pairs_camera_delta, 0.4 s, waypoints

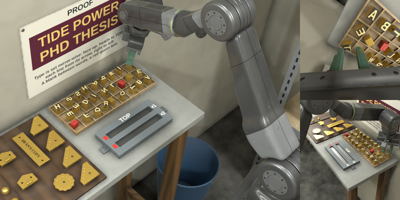R -65 -138 1652, -25 64 73, -14 72 -68, 27. Camera 1149, 8 -70 -71

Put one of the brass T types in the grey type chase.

position x=+4 y=+0 z=+9 rotation rx=+0.4 ry=-1.6 rz=-0.4
